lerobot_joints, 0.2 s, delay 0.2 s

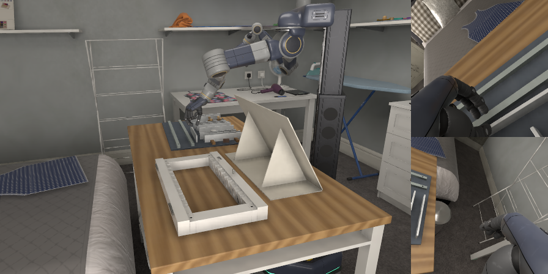R joints 84 64 -49 116 68 -100 12, 398 -380 327, 0 0 -100, 100 0 0, 96, tips 15 -12 123, 21 106 124, 4 106 125, -13 107 122, -28 104 102. L joints 27 77 -112 93 37 -79 110, 513 125 86, 0 -1 -100, -88 -47 0, 14, tips 15 -32 125, 23 -61 125, 6 -61 125, -10 -40 66, -21 -40 59. Torso joints 638. Base. Camera 32 1495 490, 28 -91 -31, -96 -29 -2
{"right_j1.pos": 84.2, "right_j2.pos": 63.9, "right_j3.pos": -48.9, "right_j4.pos": 116.1, "right_j5.pos": 68.3, "right_j6.pos": -100.1, "right_j7.pos": 11.9, "right_grip.pos": 100, "right_thumb_x.pos": 14.9, "right_thumb_y.pos": -12.1, "right_thumb_z.pos": 123.1, "right_index_x.pos": 21.1, "right_index_y.pos": 105.7, "right_index_z.pos": 124.2, "right_middle_x.pos": 4.0, "right_middle_y.pos": 106.3, "right_middle_z.pos": 125.3, "right_ring_x.pos": -12.5, "right_ring_y.pos": 106.7, "right_ring_z.pos": 121.6, "right_little_x.pos": -28.1, "right_little_y.pos": 104.4, "right_little_z.pos": 102.2, "left_j1.pos": 27.2, "left_j2.pos": 76.5, "left_j3.pos": -112.5, "left_j4.pos": 93.2, "left_j5.pos": 36.9, "left_j6.pos": -78.6, "left_j7.pos": 110.4, "left_grip.pos": 14, "left_thumb_x.pos": 15.2, "left_thumb_y.pos": -32.4, "left_thumb_z.pos": 124.8, "left_index_x.pos": 23.4, "left_index_y.pos": -60.8, "left_index_z.pos": 125.0, "left_middle_x.pos": 6.1, "left_middle_y.pos": -61.2, "left_middle_z.pos": 125.0, "left_ring_x.pos": -9.6, "left_ring_y.pos": -40.0, "left_ring_z.pos": 66.1, "left_little_x.pos": -21.3, "left_little_y.pos": -39.6, "left_little_z.pos": 59.1, "t1.pos": 638.4, "forward.pos": 0.0, "left.pos": 0.0, "turn_left.pos": 0.0}

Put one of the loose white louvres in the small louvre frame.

{"right_j1.pos": 84.2, "right_j2.pos": 63.9, "right_j3.pos": -49.0, "right_j4.pos": 116.0, "right_j5.pos": 68.2, "right_j6.pos": -100.1, "right_j7.pos": 11.9, "right_grip.pos": 100, "right_thumb_x.pos": 14.9, "right_thumb_y.pos": -12.0, "right_thumb_z.pos": 123.1, "right_index_x.pos": 21.1, "right_index_y.pos": 105.6, "right_index_z.pos": 124.3, "right_middle_x.pos": 3.9, "right_middle_y.pos": 106.3, "right_middle_z.pos": 125.3, "right_ring_x.pos": -12.6, "right_ring_y.pos": 106.7, "right_ring_z.pos": 121.6, "right_little_x.pos": -28.2, "right_little_y.pos": 104.3, "right_little_z.pos": 102.2, "left_j1.pos": 30.3, "left_j2.pos": 77.1, "left_j3.pos": -113.9, "left_j4.pos": 95.8, "left_j5.pos": 36.1, "left_j6.pos": -77.8, "left_j7.pos": 110.5, "left_grip.pos": 14, "left_thumb_x.pos": 15.3, "left_thumb_y.pos": -32.4, "left_thumb_z.pos": 124.9, "left_index_x.pos": 23.4, "left_index_y.pos": -60.9, "left_index_z.pos": 125.1, "left_middle_x.pos": 6.1, "left_middle_y.pos": -61.3, "left_middle_z.pos": 125.1, "left_ring_x.pos": -9.7, "left_ring_y.pos": -40.1, "left_ring_z.pos": 65.5, "left_little_x.pos": -21.1, "left_little_y.pos": -39.6, "left_little_z.pos": 59.1, "t1.pos": 638.7, "forward.pos": 0.1, "left.pos": 0.1, "turn_left.pos": 0.0}
